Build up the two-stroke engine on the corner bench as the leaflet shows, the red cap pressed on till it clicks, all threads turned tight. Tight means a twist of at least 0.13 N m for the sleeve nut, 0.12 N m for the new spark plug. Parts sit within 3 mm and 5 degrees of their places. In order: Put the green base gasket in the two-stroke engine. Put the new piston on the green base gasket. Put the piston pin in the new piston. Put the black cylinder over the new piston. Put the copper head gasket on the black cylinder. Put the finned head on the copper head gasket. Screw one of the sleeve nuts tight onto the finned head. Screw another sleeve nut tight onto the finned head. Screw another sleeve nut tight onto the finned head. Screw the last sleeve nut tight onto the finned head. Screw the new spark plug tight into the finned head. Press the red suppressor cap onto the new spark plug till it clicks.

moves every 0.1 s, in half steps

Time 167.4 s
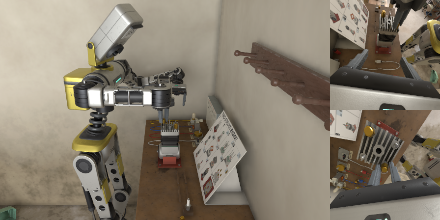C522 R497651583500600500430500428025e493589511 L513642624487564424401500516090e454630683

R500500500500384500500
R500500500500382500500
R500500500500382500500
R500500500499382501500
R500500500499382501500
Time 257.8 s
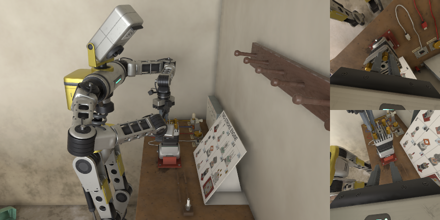C522 R497642527513564576599500484028e433600442 L497650583500600499576500565018e503593656

L500500500500500500510
hold
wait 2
L500498500
L501490501500502500500
L500478503
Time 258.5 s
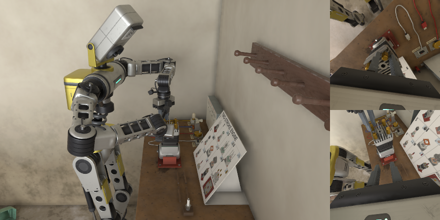C522 R497642527513564576599500484028e433600442 L497649584500600499577500564028e503593656

L499466501
L500462500
L500470500
L500480500
L500488500
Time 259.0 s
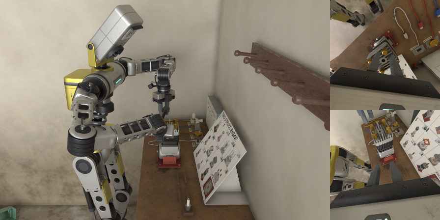C522 R497642527513564576599500484028e433600442 L497641584500600499577500564028e503589656

hold
hold
R500502497499498499500 L501500501
R507512485492492494500 L507498507497490503500
R518526466482484487500 L514492514493478507500
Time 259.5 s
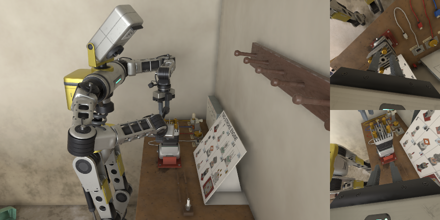C522 R497643526512566574599498486028e433601442 L497640584500600498575501566028e503588657

R528542445468474478500 L524486524486462511500
R535554427459464472500 L531482532483450517500
R540560417454454472500 L535478536483444519500
R543564412451450475500 L536478537483440522500
R543564409452448479500 L536482540484440527500
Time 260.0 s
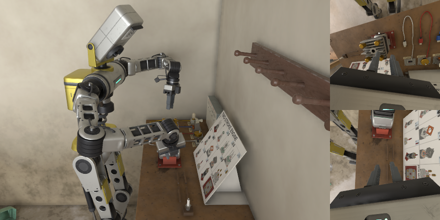C522 R507658506507587549593476528028e440603444 L506635593489597480535522591028e492590673

R543562409454446484500 L536486540484442529500
R543562409455444488500 L536492537487442532500e464502535
R541558413455444491500 L536500537489442535500e470500529
R537550423460450496500e542504521 L536506537491444537500
R529542435469458499500 L536510537491446539500
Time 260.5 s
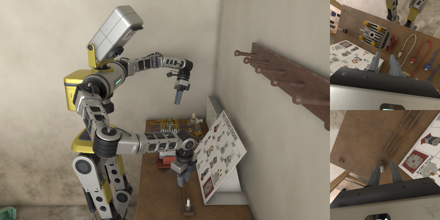C522 R518674482501599513563489577028e452605449 L515633604476588459473535590028e483591682

R523530452477470500500 L535518539492448541500
R515522469483480500500 L533526537495450544500
R509508483492490500500 L533526535496454545500
R503502494497498500500 L533524535496458545500
L529522530496464540500
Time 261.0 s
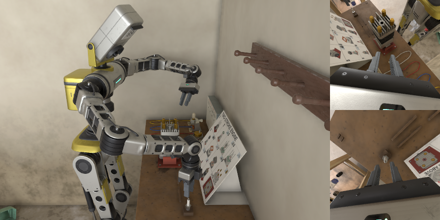C522 R522679475500600500549500587028e456606452 L525639614465572440425517564028e481595683

L522518526499472534500
L515514519500480525500
L511508512500486517500
L504504504
hold
